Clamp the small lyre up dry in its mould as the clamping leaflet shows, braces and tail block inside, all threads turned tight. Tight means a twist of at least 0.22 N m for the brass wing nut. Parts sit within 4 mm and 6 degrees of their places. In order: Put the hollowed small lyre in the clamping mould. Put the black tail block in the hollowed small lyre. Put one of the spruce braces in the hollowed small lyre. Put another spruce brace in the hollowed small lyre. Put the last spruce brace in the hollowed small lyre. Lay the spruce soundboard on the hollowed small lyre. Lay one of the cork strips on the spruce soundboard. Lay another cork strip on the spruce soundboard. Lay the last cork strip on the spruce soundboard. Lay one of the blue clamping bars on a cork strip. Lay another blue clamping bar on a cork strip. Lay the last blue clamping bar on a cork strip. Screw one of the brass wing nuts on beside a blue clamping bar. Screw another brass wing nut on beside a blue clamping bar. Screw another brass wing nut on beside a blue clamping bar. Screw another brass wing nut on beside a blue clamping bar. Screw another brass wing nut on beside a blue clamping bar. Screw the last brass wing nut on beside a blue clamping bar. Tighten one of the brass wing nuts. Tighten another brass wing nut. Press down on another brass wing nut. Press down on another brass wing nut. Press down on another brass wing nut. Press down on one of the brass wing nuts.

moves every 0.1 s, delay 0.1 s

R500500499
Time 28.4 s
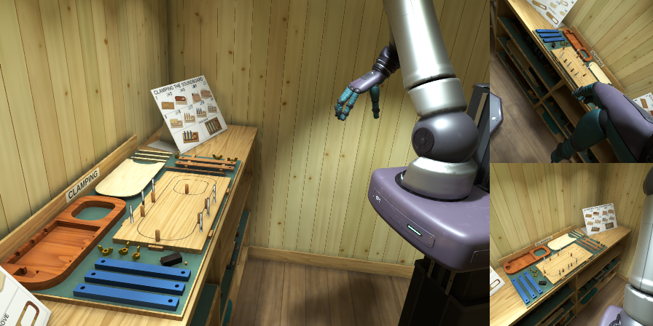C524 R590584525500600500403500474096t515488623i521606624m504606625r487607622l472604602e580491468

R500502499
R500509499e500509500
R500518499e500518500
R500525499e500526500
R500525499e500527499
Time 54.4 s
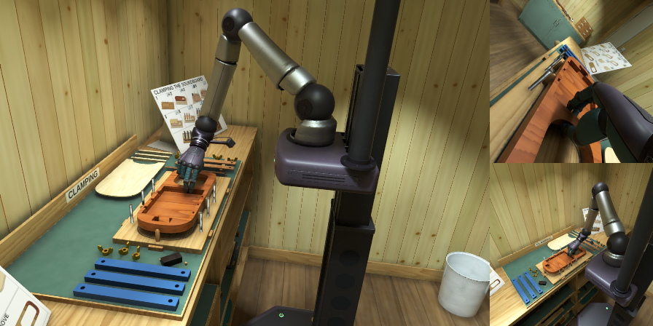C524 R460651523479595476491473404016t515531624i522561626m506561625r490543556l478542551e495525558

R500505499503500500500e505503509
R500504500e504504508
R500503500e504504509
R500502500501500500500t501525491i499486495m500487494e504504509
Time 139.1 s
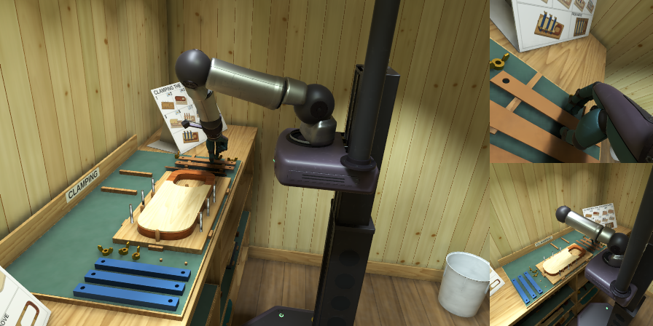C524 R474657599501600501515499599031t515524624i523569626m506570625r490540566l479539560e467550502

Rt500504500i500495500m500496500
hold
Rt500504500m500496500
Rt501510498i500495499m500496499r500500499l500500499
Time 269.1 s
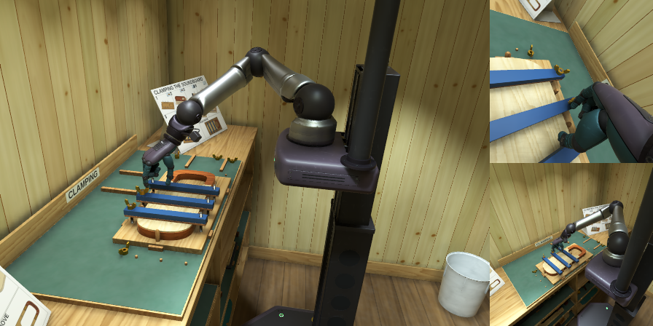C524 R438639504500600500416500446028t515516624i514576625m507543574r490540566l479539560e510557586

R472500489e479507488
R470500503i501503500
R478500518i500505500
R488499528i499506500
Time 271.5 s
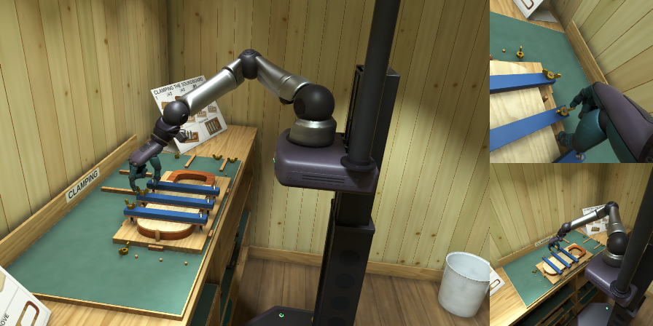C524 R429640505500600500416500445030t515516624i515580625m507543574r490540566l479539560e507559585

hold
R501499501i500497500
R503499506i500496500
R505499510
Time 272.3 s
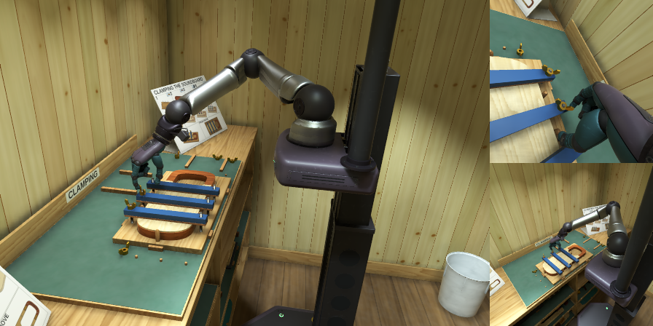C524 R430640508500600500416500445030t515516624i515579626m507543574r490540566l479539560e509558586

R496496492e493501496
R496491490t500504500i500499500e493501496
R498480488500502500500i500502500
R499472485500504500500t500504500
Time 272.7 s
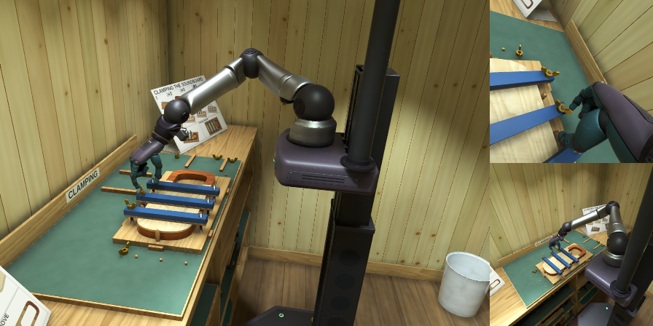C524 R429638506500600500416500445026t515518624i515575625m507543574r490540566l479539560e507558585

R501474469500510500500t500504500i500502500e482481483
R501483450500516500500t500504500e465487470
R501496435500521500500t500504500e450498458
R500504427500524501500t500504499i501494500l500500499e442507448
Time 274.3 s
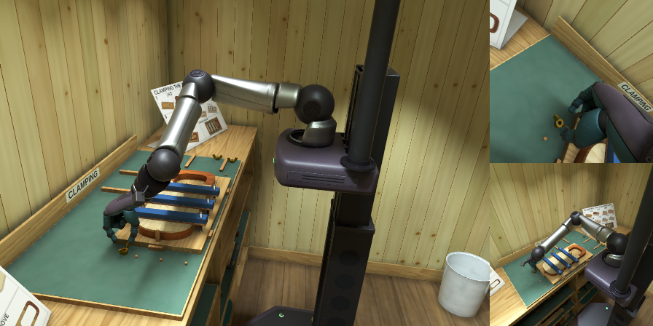C524 R427651451501600500400501510017t515525624i515569626m507544574r490540566l479539560e467569533

hold
hold
R502499501
R502501501
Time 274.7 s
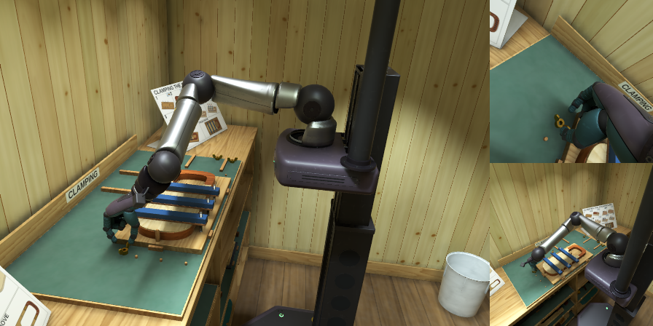C524 R427651451500600500400500510017t515525624i515569626m507544574r490540566l479539560e467569533

R502509501500501500500
R502518502e499514498
R502522502e498516497
R501520502500501500500
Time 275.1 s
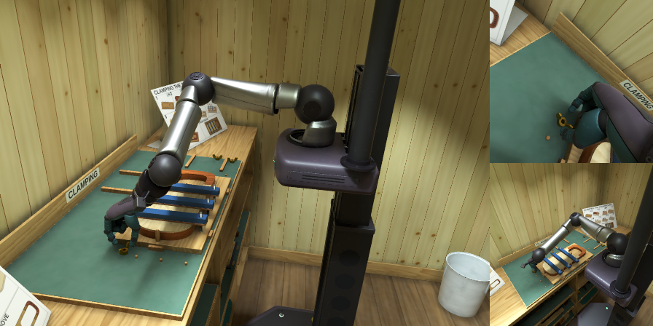C524 R427655451500600500401500511017t515525624i515569626m507544574r490540566l479539560e467572533

R501513501
hold
hold
Rt500506500i500494500
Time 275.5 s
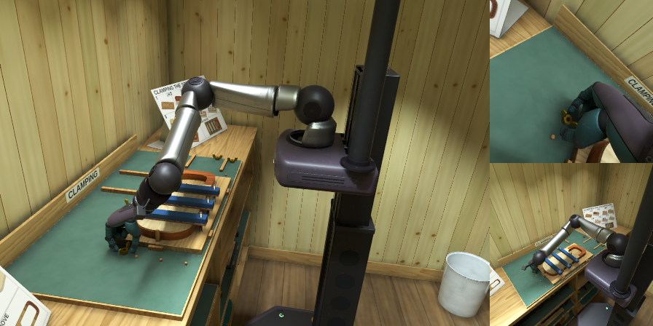C524 R427659451500600500401500511017t515525624i515569626m507544574r490540566l479539560e467574532

hold
Ri500494500
Rt500501499
Rt501511497i502488497m500499499r500500498l500500499
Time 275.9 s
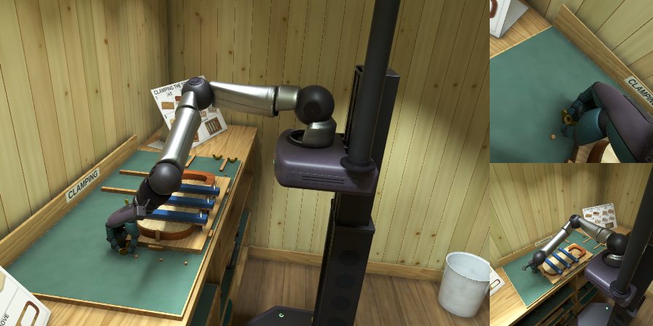C524 R427659451500600500401500511008t515531624i515563626m507544574r490540566l479539560e467574532

Rt500502500i500498500m500499500r500500499l501500500
Rt501510497i502489496m500500499r500500499l500500499
Rt502520493i504479491m500500497r500500497l500500497
Rt502523491i504476490l500500497
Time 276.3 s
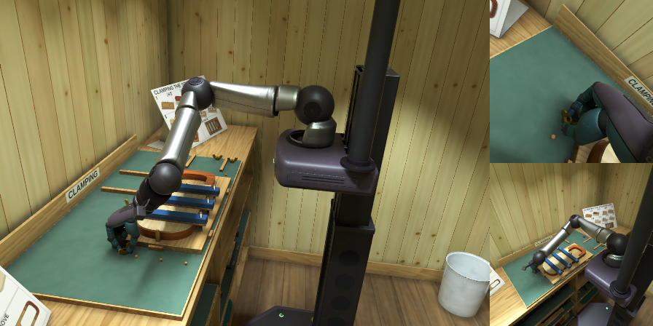C524 R427659451500600500401500511003t515533624i517559625m507544573r490540565l479539558e467574532

Rt502521492i503479491m500500497r500500497
Rm500500497r500500497l501501498
Rt506518494i499482492m500500497l501501498
Rt506516495i501484494m500500497r500500497l501501498
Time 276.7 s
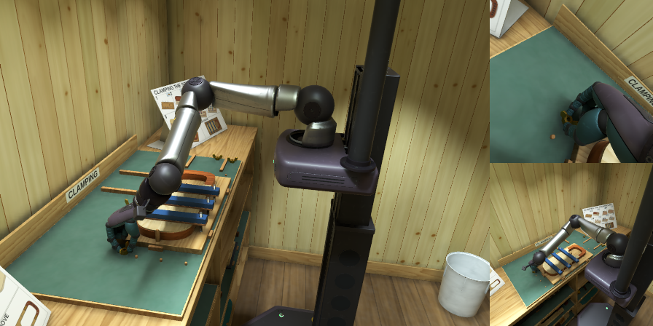C524 R427659451500600500401500511003t513533624i517559625m507544569r490540561l479540555e467574532

Rt505514495i501487495m500500497r500501497l500500498
Rt503512496i500489496m500500497l500500498
Rt502510497i500491497m500500497r500501498l500500498
Rr500501498l500501498
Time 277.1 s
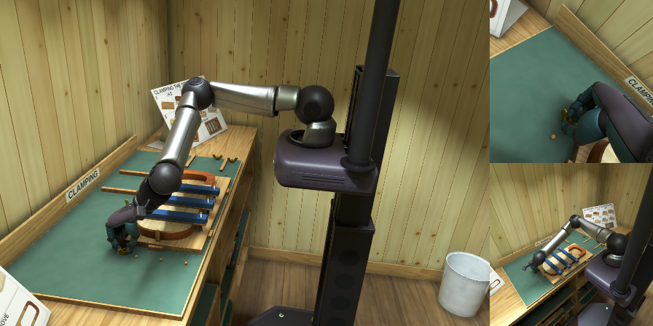C524 R427659451500600500401500511004t517533624i516559625m507544565r490541558l479540552e467574532

Rt501512496i502489496m500501498
R501498502t500512496r500501499l500501499
Ri502488496r499501499
Rt500514496i502486495
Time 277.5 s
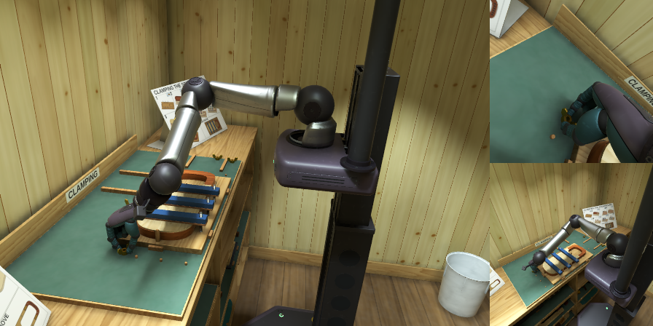C524 R427659451500600500401500511004t517533624i516560625m507545563r490542556l478541551e467574532

R501499501t501516495i503484494r500501499
hold
Rr500501500
Rt500515495i501484494
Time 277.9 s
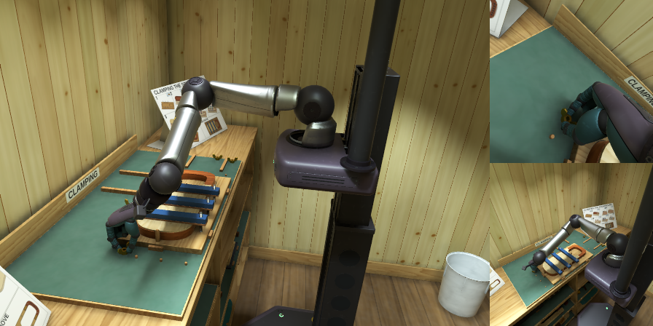C524 R427659451500600500401500511004t517534624i517560625m507545563r490543556l478542551e467574532

R501498501t500514496i501485495
R501495501
R501490501t501513496i502486495
R501482501t501511496i502488496
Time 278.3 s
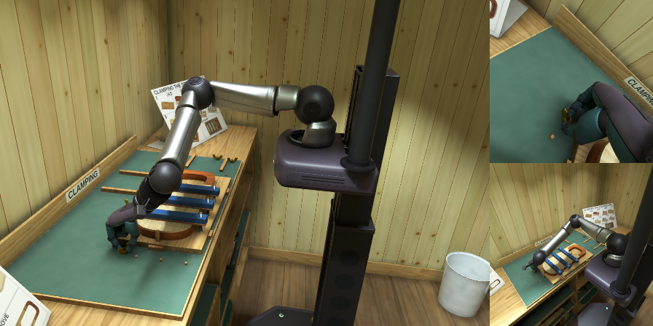C524 R427658451500600500401500511004t516533624i516560625m507545563r490543556l478542551e467573533

R501471501500499500500t500508497i501491497e501486505
R501458501500498500500t500506498i501493498e503479508
R501447506500495500500e506472517
R502441515500490500500t500509497i501491497e512466530
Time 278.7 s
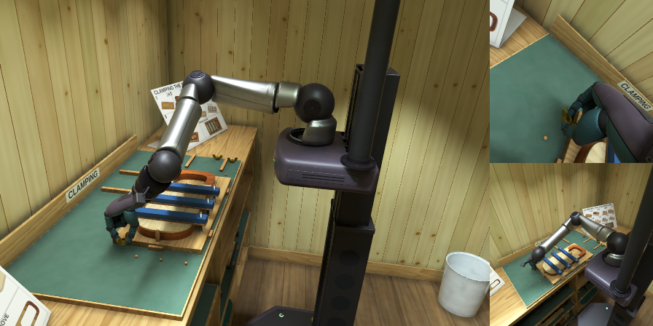C524 R427647451500600500400500509005t516532624i516560625m507545563r490543556l478542551e468568535

R502443529500486500500t501510497i502490497e519464544
R503454545500484500500e527469558
R503470559500483500500t501512497i502488496e535478568
R503485567500482500500e542486572
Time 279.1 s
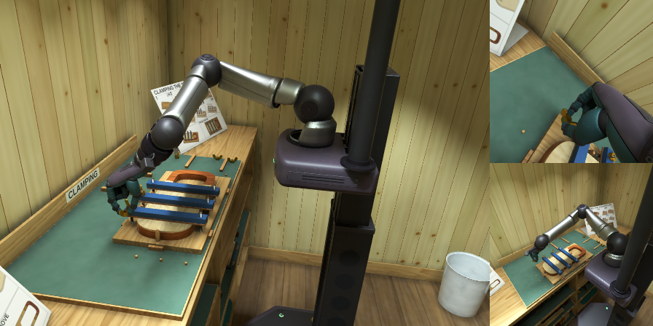C524 R428631463500600500400500494004t516533624i516560625m507545563r490543556l478542551e475557551

R503495571500482500500e548492571
R503500572500482500500t501510497i502489496e553494568
R504503573500482500500t500509497i501491497e557496563
R504504573500482500500t500507498i501492498e558496555
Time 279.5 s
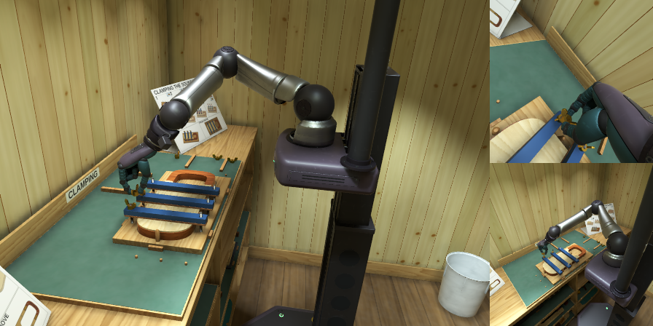C524 R429631485500600501403500474004t516533624i516560625m507545563r490543556l478542551e491555572

R504504572500482500500e557497547
R503504570500483500500t500508498e555497540
R502504565500484500500t500507498e550500533
R502504559499486500500t500505499i501494498m500500501r500500501l500500501e543506526
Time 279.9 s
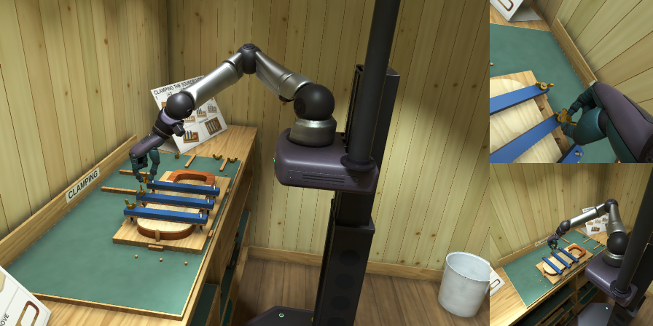C524 R430632507500600501410501457005t516533624i516560626m507545563r490543556l478542551e509554585

R502505549499488500500t500503499i501496498m500500502r500499502l501499502
R502507539500490500500i501497499m500500503r500499503l501499503
R502507526m500499504r500499503
R501505514t501508498i501493498
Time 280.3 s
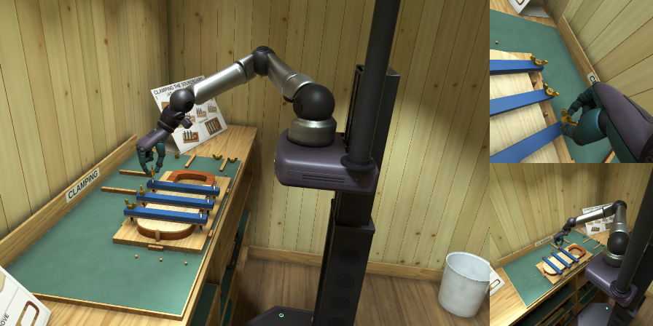C524 R431634521500600500415500447005t515532624i516561625m507544566r490542559l479541554e519557591

R501502505500498500500t501512497i502487496m500500501
Rt501514496i502485495m500501498r500500498l500501499
Rm500500497l500501498
R501500500t501512496i501487496m500500497r500501497
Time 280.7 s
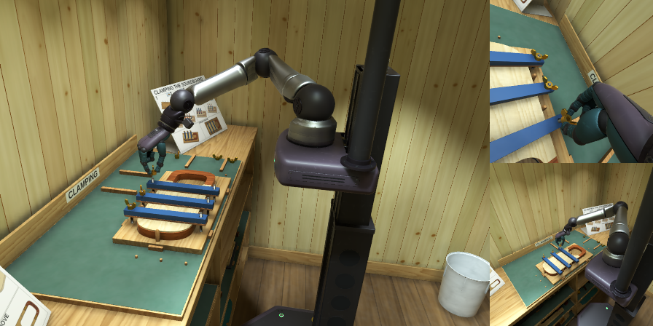C524 R431635522500600500416500445004t515533624i516560625m507544565r490542558l478541553e520558591

Rt501510497i501490497m500501498l500500498
R501502499500500501500t500508498i501492498
R500506498499500502500t500505498i501494498
R500508498t500504499i501495499m500499501r500500501l501500501
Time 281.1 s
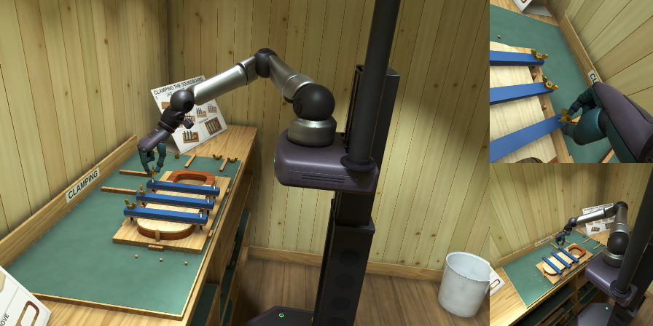C524 R431636522500600500416500445005t515533624i515560626m507545563r490543557l478541551e520558591

R499508499t500503499i500496499m499499502r500499502l501499502
R499506500499500501500m499499503r500499503l501499503
R499504500m500500503
R500503500t500503500i500497499m500500503r500499502l500500502
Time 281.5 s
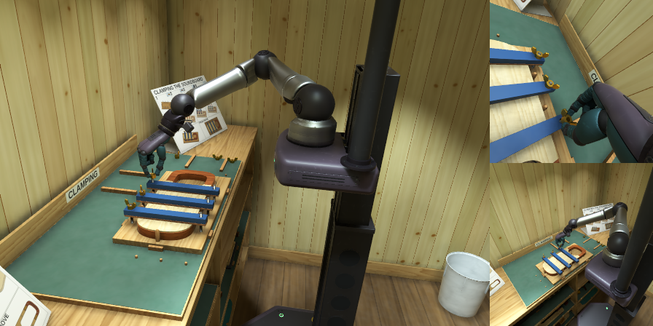C524 R430638522499600499416498445005t515532624i515560626m506544566r490542559l479540554e520560591

R500504500t500502500m500500503r500499502l500500502
Ri500498499r500499502
R501502499t500502499m500500502r500500502l500499502
Rt500501499m500500502
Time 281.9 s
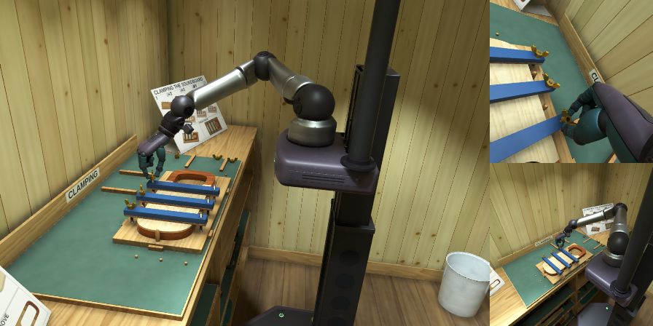C524 R430639522498600498416498445006t515532624i515561626m506544569r490541562l478540556e520561591

Rt500502499r500500501
Rt501507498i501494498
Rt501512497i502489497m500500498r500500498l501501498
Rt502517494i503483494m500500497r500500497
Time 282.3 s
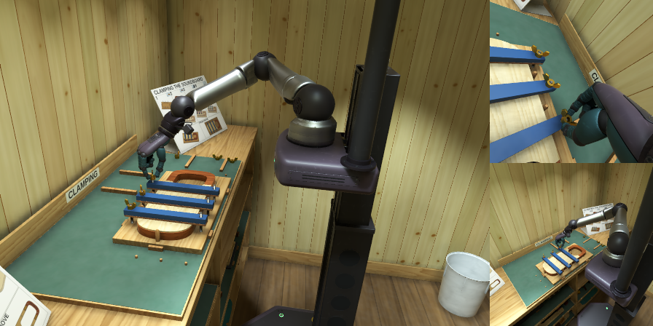C524 R430639522498600498416498445004t515533624i516560625m506544570r490541562l478539556e520561591

Rt502519494i503481493m500500497l501501498
Rt502517495i503483494m500500497r500500497l500501498
R501500499t501514496i502485495m500500497l500500498
Rt501512496i502488496m500500497r499501497l500500498
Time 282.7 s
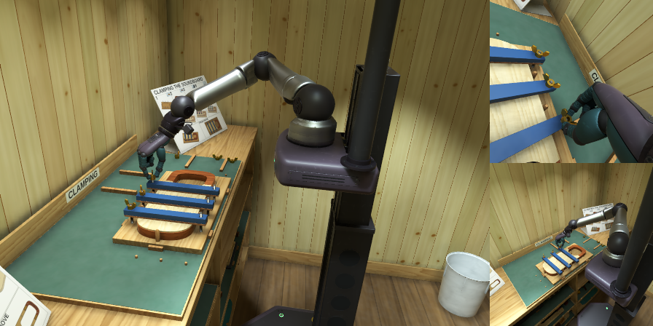C524 R430639522498600498416498445003t515533624i516559625m507544566r490541559l479541553e520561591

Rt501508497i501491497m500500497l500501498
Rt500506498i501493498m500501498
Rt500504499i501495499m500501500r500501500
R501499499i500496499m500500502r500501501l500499501
Rr500500502
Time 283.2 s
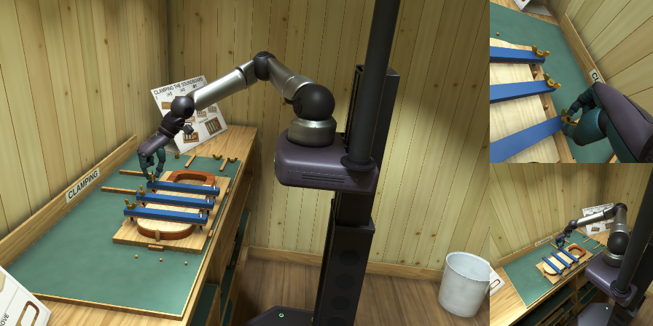C524 R430640522498600498416498445005t515532624i516560626m507545564r490542557l478542552e519561591

Rt500503500i500497499m500499503r500500502l501499502
R501501499i500498499m500499503r500499503l501499502e499504500
R501503500t500502499m500500503r500499503l501499503e499505500
R501504500t500502499m500500503r500499503e499505500
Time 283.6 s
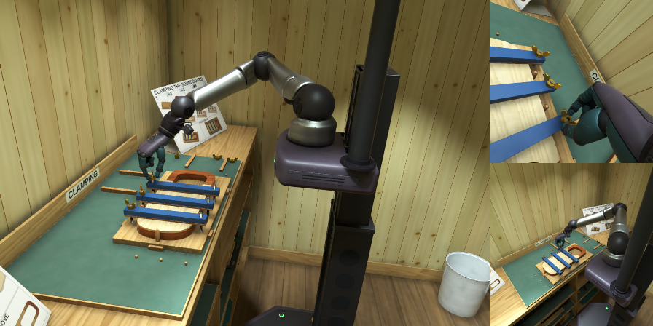C524 R430640522498600498417498445005t515532625i515561626m507543567r490541560l479540554e519562591

R501504500t500501500i500499500e499504500
R502503500t500501500m500500499r500500499l500500499
R503501501t500499500i500501500
Rt500497500i500503500
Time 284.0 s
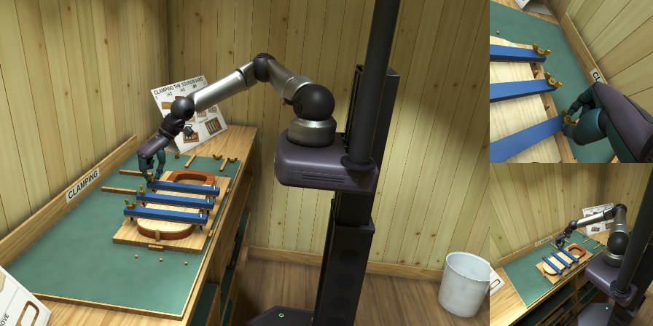C524 R430641522498600498416498445006t515531624i515561626m507544569r490541561l479539555e519562592

R504499504t500494500i500505500
R502495513501500499500t500485500i500517499m500500502r500500502l500500502
R502491522502500499500i500518499m500499503r500499503l500500503
R508491527502500499500t500491500i500511499m500499504e521497508
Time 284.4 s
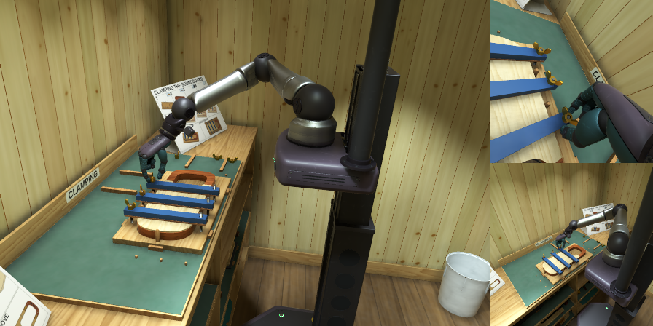C524 R431641524499600499416498445022t515521625i515573626m507544569r490541562l478539556e522562592

R518494525t500497500i500502500m499500504r500500502e525498508
R527497515i500498500r500500502l501500502e527497508
R531499502r500500502e523494506
R528500487i500496500m500500501r500500502e513491503
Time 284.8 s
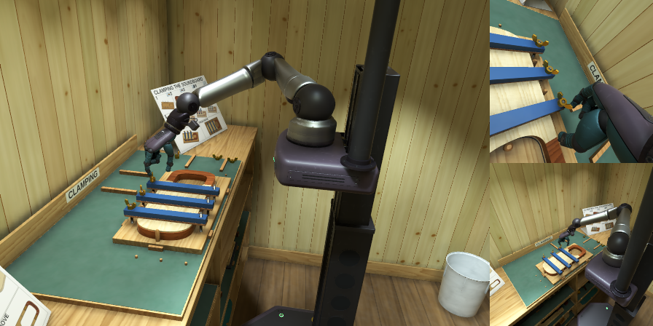C524 R436639531500600500416500445031t515516624i515581625m506543573r490540565l479539558e530560595

R521500476i500494500e497491497
R507500470e484492494
R494500468i501496500e472497490
R480500476e470501490
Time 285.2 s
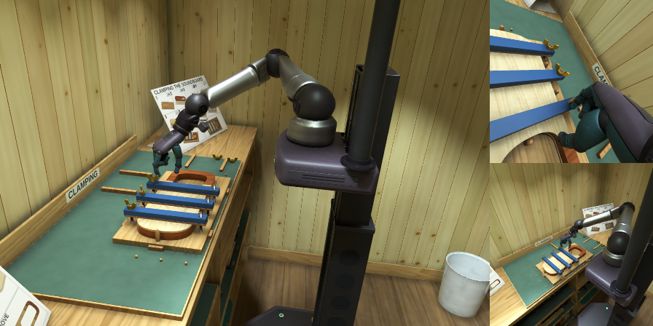C524 R442639525499600500416500445028t515516624i514575625m506543574r490540566l479539559e528558594

R472500487i501501501e471506490
R471500504i501503501e483508495
R476500517i500504501e495510500
R489500527i499505500e509508505
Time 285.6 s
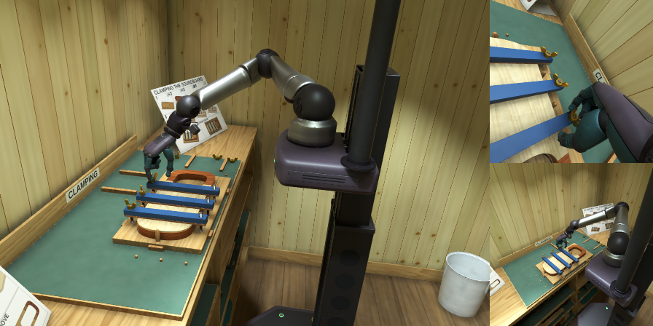C524 R434639522500600500417500445027t515516624i516573626m506543574r490540566l479539559e521560592

R502499531i499505500e519507508
R517499526i499503500e527502510
R527500517e530498510
R531500501i499498500e521493505
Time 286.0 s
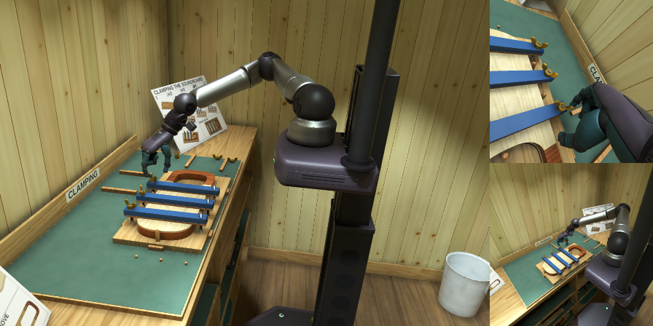C524 R434639530500600500417500445031t515516624i515582626m506543574r490540566l479539559e528561594

R529500488i499495500e511490501
R519500475i500493499e496490497
R507500469i501493499e482494493
R492500469i502494499e473498491
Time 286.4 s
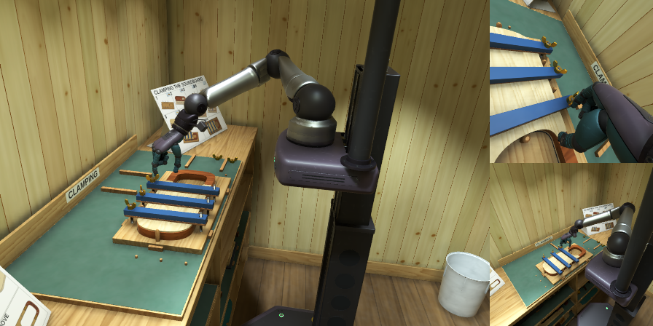C524 R442639527499600500416500446030t515516624i513578625m506543574r490540566l479539559e530558594

R480500475i502498500e468503489
R472500489e473506491
R471500503i501504501e483508495
R478500518i500505501e496510500
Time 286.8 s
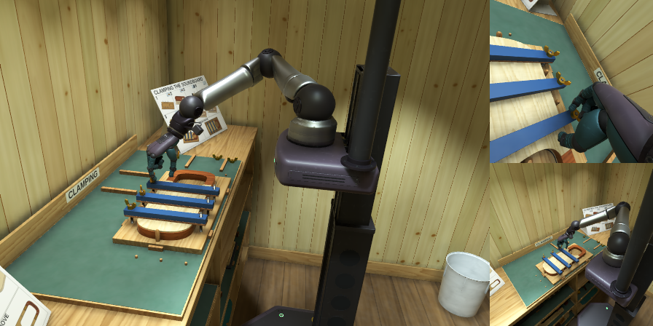C524 R436639521500600500416500445026t515516624i516571624m506543574r490540566l479539559e521559592

R488500528i499506501
R504499530i499505501
R517499527i499503500
R528499515i499500500
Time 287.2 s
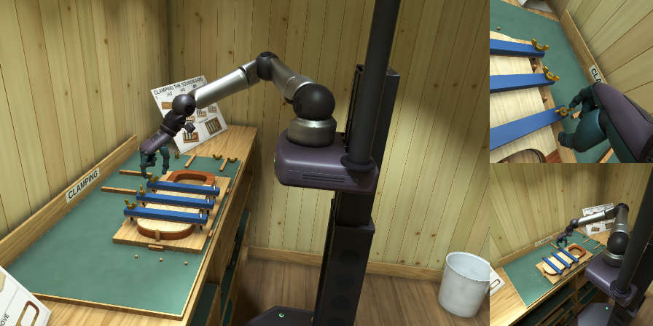C524 R432639529500600500417500445030t515516624i516580626m506543574r490540566l479539559e525561594

R532500501e523493506
R528500486i499495500e511493502
R519500474i500494499
R505500469i501493499
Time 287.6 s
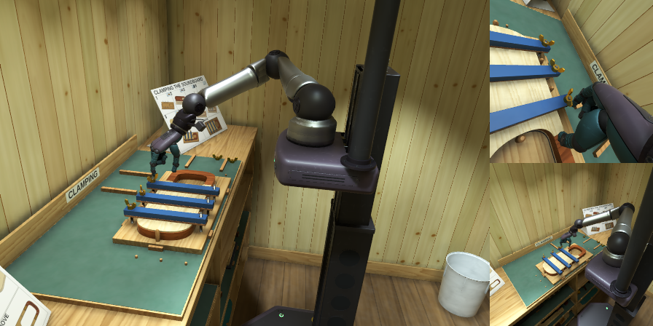C524 R441639529499600500416500445031t515516624i513581626m506543574r490540566l479539559e531559595

R491500469i502495499
R479500479
R473500491i501501501e474507491
R476500506i500503501e488509497
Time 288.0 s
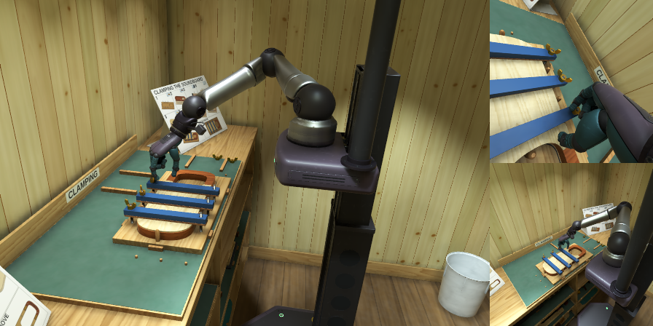C524 R438640522500600500416500445027t515516624i515572624m506543574r490540566l479539559e523558592

R482500516i500505501e497509500
R489500517i499505501e501506501
Ri499506501e503504502
hold
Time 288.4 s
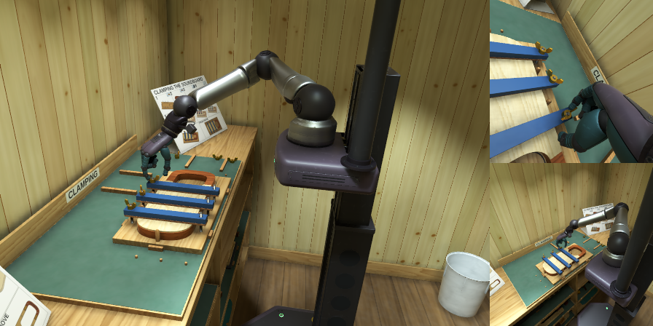C524 R432640525500600500417500445029t515516624i516577626m506543574r490540566l479539559e522561592

hold
Ri499499499
R501499500
Ri499498499
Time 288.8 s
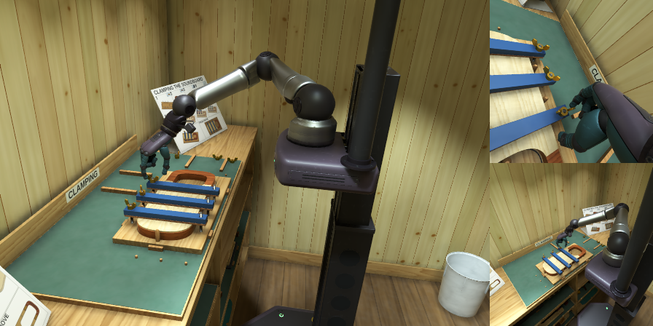C524 R432640526500600500417500445030t515516624i515580626m506543574r490540566l479539559e522561592

hold
R502499504i499497500
R504499509
R506499512
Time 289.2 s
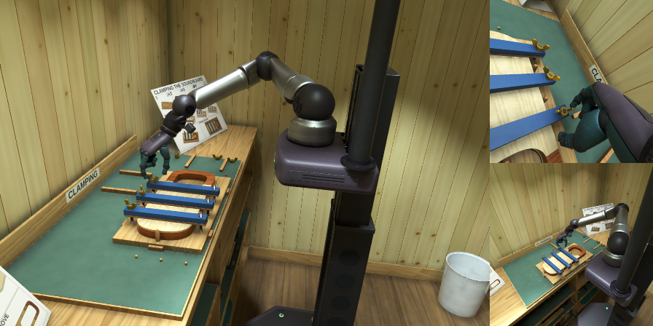C524 R432640526500600500417500445030t515516624i515579625m506543574r490540566l479539559e523561593

R506499511i500497500
R504499505i500496500
R499498499
R497496493i500495500
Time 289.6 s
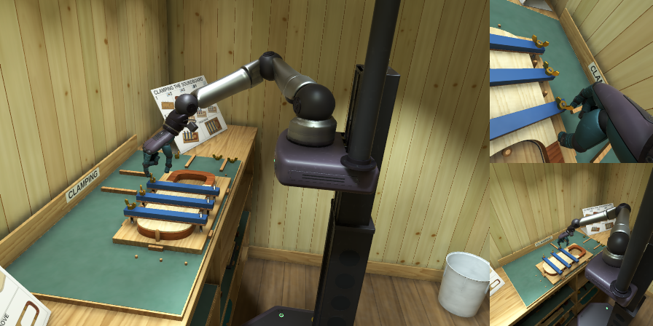C524 R433640529500600500417500445030t515516624i514579626m506543574r490540566l479539559e525561593

R496493490t500501500i500497500
R497489496500502500500t500505500i501500500e497495498
R499485508500504500500e506493501
R501486527500508500500t500505500i500502500e516494504
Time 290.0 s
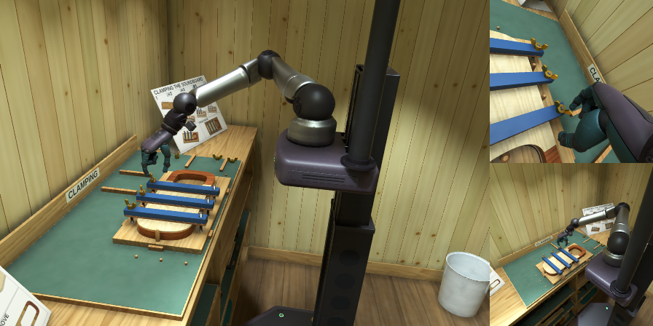C524 R432638528500600500416500446026t515518624i515576626m506543574r490540566l479539559e524559593

R502493546500513500500t500504500e525495507
R502501560500517500500t500504500e531498509
R502508567500519500500t501510498i501487498m500500499r500500499l500500499e532501509
R502511570500520500500t500502500i500494500m500501500r499500500l500500501e528502507
